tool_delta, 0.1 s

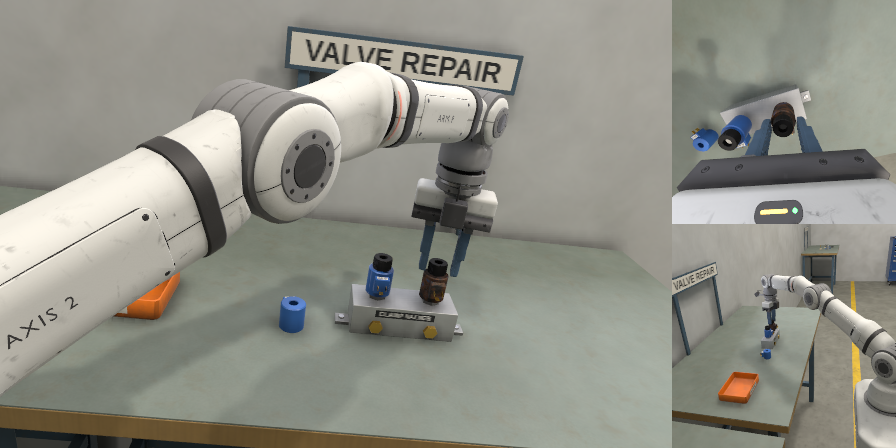R 195 327 672, -2 100 1, 98 2 -21, 36. Base. Camera 443, 5 38 92, 99 -12 0

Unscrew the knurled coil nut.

R500500499500500525466 B500500500
